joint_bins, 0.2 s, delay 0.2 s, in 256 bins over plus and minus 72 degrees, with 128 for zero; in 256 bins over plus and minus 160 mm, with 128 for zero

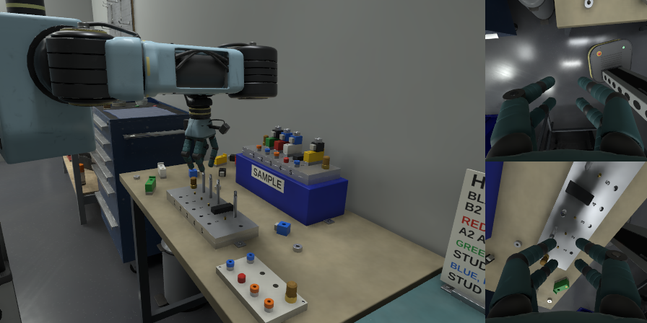R joints 89 19 -98 98 -93 81 60, 427 -5 994, 1 1 -100, -94 -33 -2, 27, tips 18 -21 131, 19 22 131, -19 21 131, -19 -21 131. L joints 98 124 -99 135 -95 92 -94, 246 450 1030, 0 0 -100, -25 -97 0, 32, tips 19 24 131, 19 -24 131, -19 -24 131, -19 24 131. Torso joints 779. Base. Camera -93 -752 1288, 64 71 -30, 74 -67 2

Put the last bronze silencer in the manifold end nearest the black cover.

128 149 124 142 123 126 95 62 128 128 128 128 128 128 128 128 128 128 128 128 128 128 128 128 128 128 128 73 128 128 128 128 128 128 128 128 128 128 128 128 128 128 128 128
